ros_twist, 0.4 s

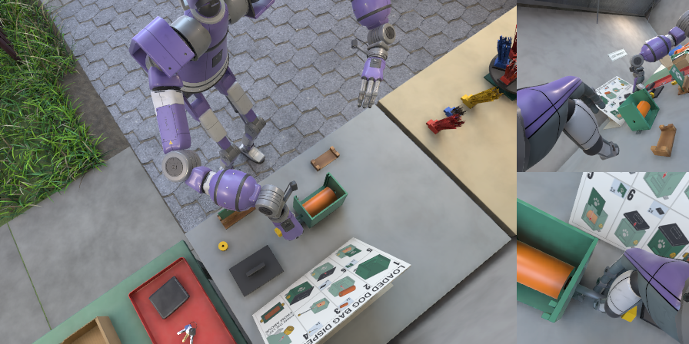R 602 -270 890, -20 22 -95, 93 -28 -26, 7, tips 15 33 124, 25 55 126, 7 55 126, -10 39 57. L 538 176 1031, 28 -61 -74, -31 67 -67, 63, tips 15 -7 124, 21 -86 126, 4 -86 125, -12 -86 122. Base. Camera 755 -492 2037, -29 24 -93, 76 65 -7

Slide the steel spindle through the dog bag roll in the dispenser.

right_twist: {linear: {x: 0.010, y: 0.042, z: 0.001}, angular: {x: 0.00, y: 0.00, z: 0.00}}
right_gripper: {position: 0.000}
right_thumb: {thumb_x: 0.000, thumb_y: 0.000, thumb_z: 0.000}
right_index: {index_x: 0.000, index_y: 0.000, index_z: 0.000}
right_middle: {middle_x: 0.000, middle_y: 0.000, middle_z: 0.000}
right_ring: {ring_x: 0.000, ring_y: 0.000, ring_z: 0.000}
left_twist: {linear: {x: 0.000, y: 0.000, z: 0.000}, angular: {x: 0.00, y: 0.00, z: 0.00}}
left_gripper: {position: 0.063}
left_thumb: {thumb_x: 0.000, thumb_y: 0.000, thumb_z: 0.000}
left_index: {index_x: 0.000, index_y: 0.000, index_z: 0.000}
left_middle: {middle_x: 0.000, middle_y: 0.000, middle_z: 0.000}
left_ring: {ring_x: 0.000, ring_y: 0.000, ring_z: 0.000}
cmd_vel: {linear: {x: 0.000, y: 0.000}, angular: {z: 0.000}}
